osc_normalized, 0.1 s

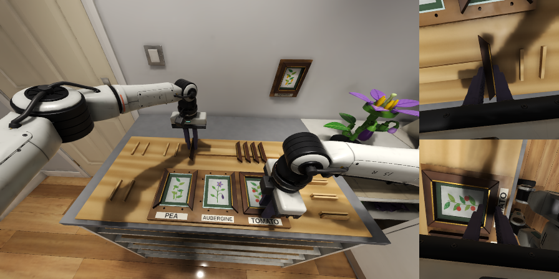R 330 -160 51, 0 0 -100, -100 2 0, 25. L 590 100 50, 0 -1 -100, -1 100 -1, 19. Base. Head 3 43. Camera 153 4 501, 73 3 -68, 4 -100 0

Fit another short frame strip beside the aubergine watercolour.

[0.069, -0.017, 0.043, 0.000, 0.000, -0.106, 0.61, -0.031, -0.015, 0.040, 0.000, 0.000, 0.140, 0.88, 0.000, 0.000, 0.000, 0.000, 0.000]
